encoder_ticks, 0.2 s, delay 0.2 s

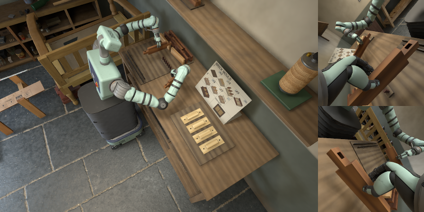R joints 59 46 -10 89 141 -134 -15, 531 -221 170, 15 2 -99, -24 97 -2, 14, tips 13 24 104, 18 50 106, 4 51 105. L joints 81 49 -40 79 139 -107 -13, 561 132 210, 0 0 -100, 5 100 0, 16, tips 13 -24 104, 18 -52 105, 4 -52 105. Torso joints 192. Base. Camera -38 -1012 1388, 23 44 -87, 88 -47 0
2715,2569,1937,3062,3648,529,1881,14,13,24,104,18,50,106,4,51,105,2966,2609,1597,2944,3626,835,1899,16,13,-24,104,18,-52,105,4,-52,105,192,0,0,2048

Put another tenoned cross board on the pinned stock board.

2715,2569,1938,3063,3648,529,1881,0,17,52,92,17,31,98,4,43,101,2967,2609,1597,2944,3627,835,1900,1,13,-34,102,18,-48,104,4,-46,102,192,-7,-124,2048
